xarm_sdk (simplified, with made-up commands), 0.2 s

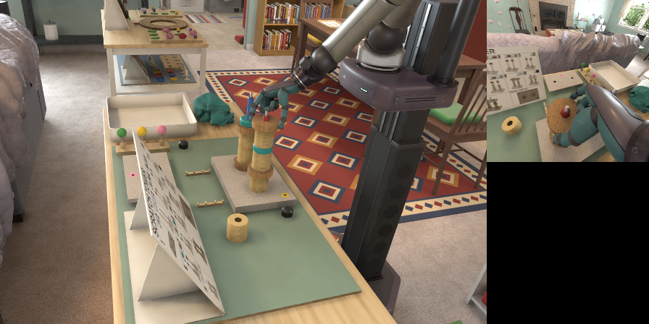R 452 71 275, 32 35 -88, 74 -67 0, 52, tips 16 1 124, 15 93 125, 7 44 63, -10 42 56, -22 41 51. Base. Camera 881 1063 773, -30 -81 -51, -95 31 8
arm.set_servo_cartesian([451.7, 71.2, 275.1, 179.8, -28.0, 48.0])
arm.set_gripper_position(464)
arm.move_thumb(15.7, 1.0, 124.5)
arm.move_index(15.3, 92.6, 125.4)
arm.move_middle(6.6, 44.4, 63.0)
arm.move_ring(-9.9, 42.4, 56.1)
arm.move_little(-21.8, 41.5, 51.1)
base.move(0.0, 0.0, 0.0)

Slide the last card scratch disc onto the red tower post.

arm.set_servo_cartesian([452.0, 72.1, 296.1, 179.8, -28.0, 48.0])
arm.set_gripper_position(519)
arm.move_thumb(15.1, -0.5, 124.5)
arm.move_index(15.3, 94.1, 125.3)
arm.move_middle(6.6, 43.4, 70.0)
arm.move_ring(-9.9, 40.9, 62.0)
arm.move_little(-21.3, 40.0, 56.1)
base.move(-0.1, 0.0, 0.0)
